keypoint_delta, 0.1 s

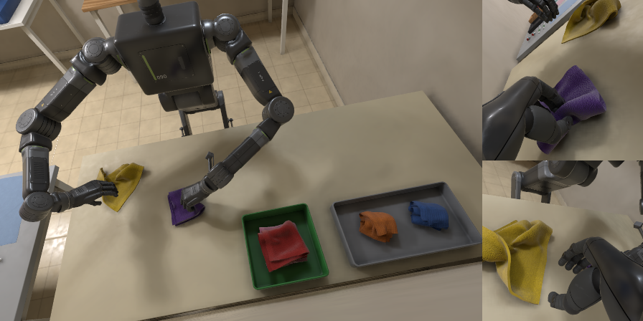R -603 803 328, 4 100 6, 65 -8 76, 46, tips 15 16 124, 21 77 125, 4 78 125, -13 78 122, -28 80 109. L -278 883 330, -17 98 -5, 95 18 25, 6, tips 18 -40 122, 20 -62 126, 4 -60 125, -13 -57 122, -28 -57 109. Base. Camera 910, -9 87 49, 99 10 0

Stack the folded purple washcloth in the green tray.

R500500500498500497503499503t500501500i500499500m500500500r500500500l500500500 L498486499488499498500500501t501476488i500519493m500508497r500501499l500500500
